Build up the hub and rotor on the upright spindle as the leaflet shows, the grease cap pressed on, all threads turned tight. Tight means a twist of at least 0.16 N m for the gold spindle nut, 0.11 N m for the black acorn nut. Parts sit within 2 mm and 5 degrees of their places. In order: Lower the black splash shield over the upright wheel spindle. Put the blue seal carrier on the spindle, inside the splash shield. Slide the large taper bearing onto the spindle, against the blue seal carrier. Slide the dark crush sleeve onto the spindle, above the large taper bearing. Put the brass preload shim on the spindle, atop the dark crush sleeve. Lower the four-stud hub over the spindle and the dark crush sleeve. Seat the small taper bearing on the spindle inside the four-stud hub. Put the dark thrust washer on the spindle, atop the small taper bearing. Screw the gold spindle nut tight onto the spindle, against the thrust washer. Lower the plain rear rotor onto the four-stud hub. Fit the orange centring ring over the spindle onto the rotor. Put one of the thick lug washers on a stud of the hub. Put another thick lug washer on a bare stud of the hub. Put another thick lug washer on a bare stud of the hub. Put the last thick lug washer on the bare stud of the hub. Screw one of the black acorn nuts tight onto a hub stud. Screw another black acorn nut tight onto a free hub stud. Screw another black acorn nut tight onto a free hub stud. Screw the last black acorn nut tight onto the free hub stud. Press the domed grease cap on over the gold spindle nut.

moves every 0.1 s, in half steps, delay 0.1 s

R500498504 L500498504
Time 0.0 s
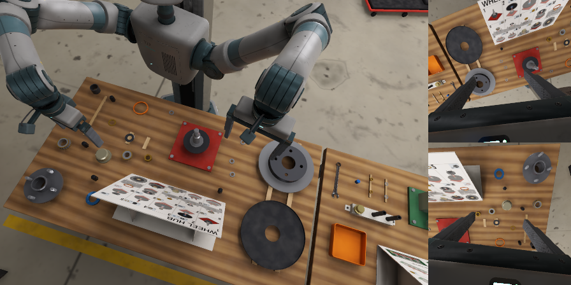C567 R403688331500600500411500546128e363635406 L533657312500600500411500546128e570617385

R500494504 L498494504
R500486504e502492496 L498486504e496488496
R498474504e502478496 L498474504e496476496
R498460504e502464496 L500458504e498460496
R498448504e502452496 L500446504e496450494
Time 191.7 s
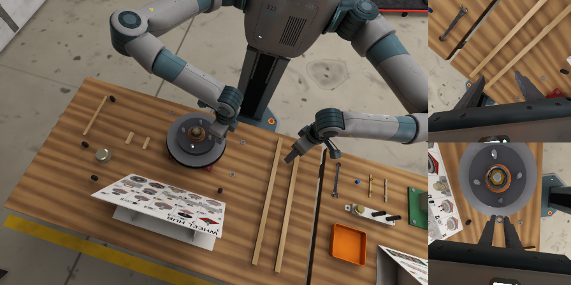C567 R517718345501600500553500585022e448631387 L591720329500600500419500441080e676651332

R449522530501486502500
R472516519
hold
hold
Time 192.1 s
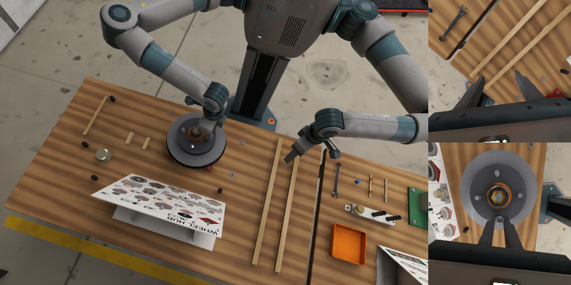C567 R508722350500600500547500588022e440633395 L591720329500600500419500441080e676651332

R499500502
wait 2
R499504502
R500510500
R500512500
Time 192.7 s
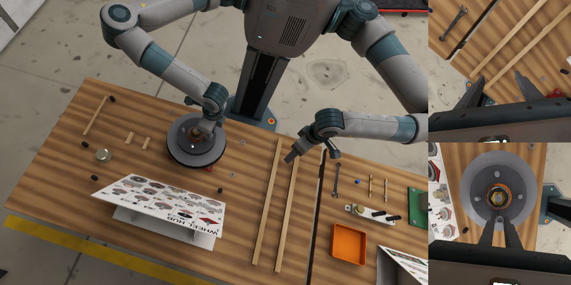C567 R508722350500600500547500588022e440633395 L591720329500600500419500441080e676651332

R501510502499500498500
R501508502
R499506502
R499506502
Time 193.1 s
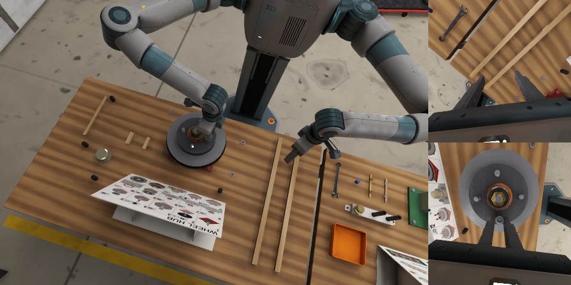C567 R508724349501600500547500588022e439634395 L591720329500600500419500441080e676651332

R499510502
R501516502
R499524502
R501526502
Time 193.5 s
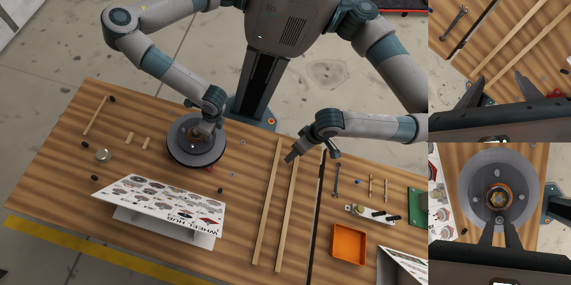C567 R508726349501600500547500588022e439635395 L591720329500600500419500441080e676651332

R499524502
R499516502
hold
hold
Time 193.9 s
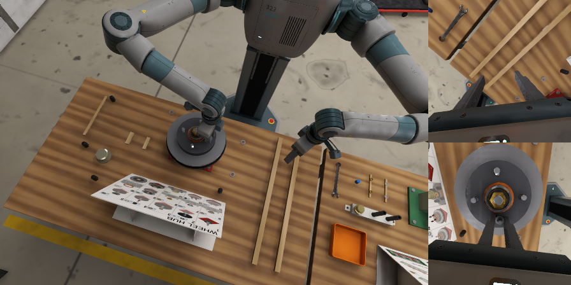C567 R508730349501600500547500588022e439638394 L591720329500600500419500441080e676651332

hold
hold
R499500502500500500511
hold
hold
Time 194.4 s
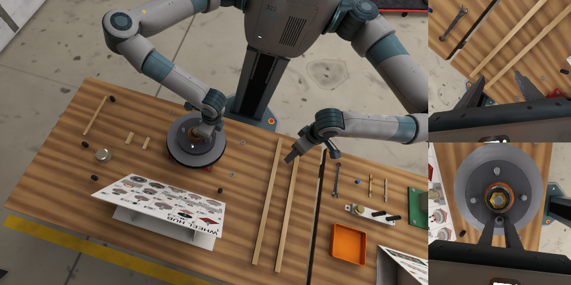C567 R508730349501600500547500588034e439638394 L591720329500600500419500441080e676651332

hold
R501486502
R501466502
R501438502
R501414502
